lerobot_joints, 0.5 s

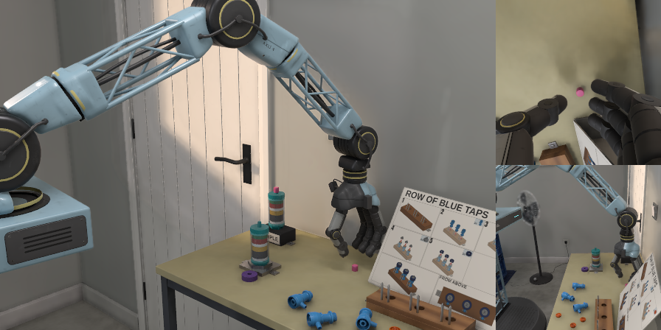R joints 10 60 2 75 -3 44 7, 861 -125 797, 1 0 -100, 97 -25 1, 33, tips 0 -29 175, 30 27 178, 0 27 178, -30 27 178. Torso joints 522. Camera -224 -1079 1387, 60 76 -25, 78 -62 -2
{"j1.pos": 10.1, "j2.pos": 60.1, "j3.pos": 2.2, "j4.pos": 75.5, "j5.pos": -3.0, "j6.pos": 43.9, "j7.pos": 7.3, "grip.pos": 21, "thumb_x.pos": 0.0, "thumb_y.pos": -29.3, "thumb_z.pos": 175.5, "index_x.pos": 30.3, "index_y.pos": 27.2, "index_z.pos": 177.9, "middle_x.pos": 0.0, "middle_y.pos": 26.5, "middle_z.pos": 178.1, "ring_x.pos": -30.3, "ring_y.pos": 27.3, "ring_z.pos": 177.8, "t1.pos": 522.3}

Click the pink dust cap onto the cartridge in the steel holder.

{"j1.pos": 10.5, "j2.pos": 60.7, "j3.pos": 2.4, "j4.pos": 75.3, "j5.pos": -2.9, "j6.pos": 42.9, "j7.pos": 6.9, "grip.pos": 22, "thumb_x.pos": 0.0, "thumb_y.pos": -29.9, "thumb_z.pos": 175.6, "index_x.pos": 30.3, "index_y.pos": 27.6, "index_z.pos": 178.0, "middle_x.pos": 0.0, "middle_y.pos": 26.3, "middle_z.pos": 178.1, "ring_x.pos": -30.3, "ring_y.pos": 27.7, "ring_z.pos": 178.0, "t1.pos": 522.4}
